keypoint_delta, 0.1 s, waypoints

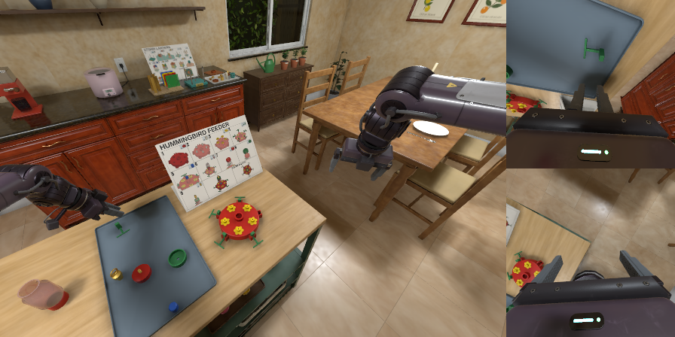R 305 396 431, 9 96 28, 95 0 -32, 110. L -492 578 416, 29 90 33, -76 0 65, 22. Base. Camera 679, 0 66 75, 100 0 0

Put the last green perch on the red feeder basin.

R500500500 L480506498503500498501500496 B500500500
